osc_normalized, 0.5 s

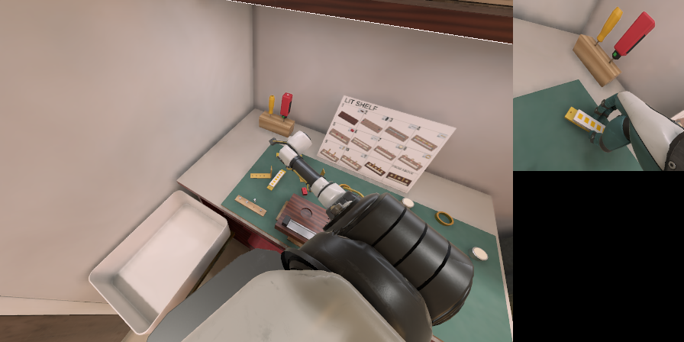R 448 -568 36, 4 -5 -100, 70 -71 7, 20, tips 15 29 124, 24 63 126, 6 64 125, -10 41 58, -22 41 52. Base. Head -38 52. Camera 53 -52 711, 48 -38 -79, -61 -79 0

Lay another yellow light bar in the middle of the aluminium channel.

[-0.002, -0.001, 0.454, 0.000, 0.000, 0.000, 0.91, 0.000, 0.000, 0.000, 0.000, 0.000, 0.000, 0.000, 0.000, 0.000, 0.000, 0.005, -0.009, -0.002, 0.005, -0.011, 0.000, 0.000, 0.000, 0.000, 0.000]
